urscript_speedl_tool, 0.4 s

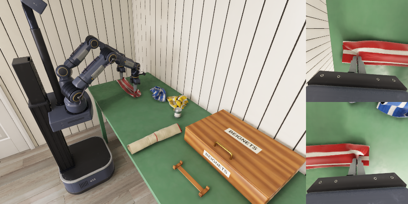R -169 735 1335, -6 100 -4, 53 0 -85, 3. L -335 736 1601, -6 100 -4, 53 0 -85, 3. Base. Camera 794, 0 55 84, 100 1 0

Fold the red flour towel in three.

speedl(in_tool([-0.027, 0.000, 0.037, 0.00, 0.10, 0.00]), a=5) # right
rq_move(247) # right
speedl(in_tool([-0.025, -0.001, 0.036, 0.00, 0.09, 0.00]), a=5) # left
rq_move(247) # left
set_base([0.000, 0.000, 0.000])
